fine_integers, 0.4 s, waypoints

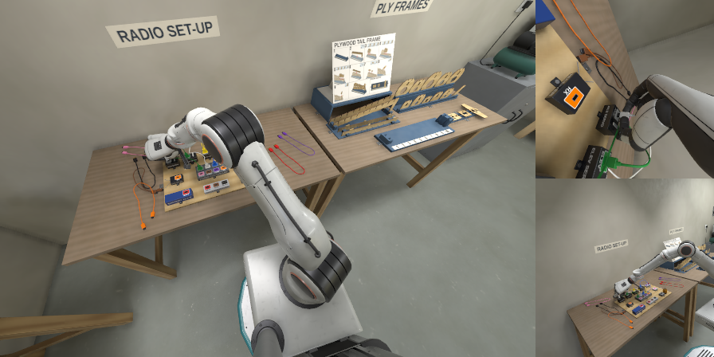R 723 473 53, 56 9 -82, -3 100 9, 0, tips 24 53 154, 27 81 155, 9 64 89, -15 61 80, -31 59 72. Base. Camera 12 140 715, 57 -15 -81, -25 -97 0
72259,47300,5264,15,25429,1217,0,2428,5293,15383,2661,8116,15532,943,6409,8921,-1456,6067,7988,-3111,5931,7237,0,0,0

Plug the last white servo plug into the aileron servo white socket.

72239,47299,4990,171,25294,1165,0,2800,7367,14218,2995,6122,14424,944,6351,8948,-1490,6108,7973,-3021,5891,7266,-2,5,1
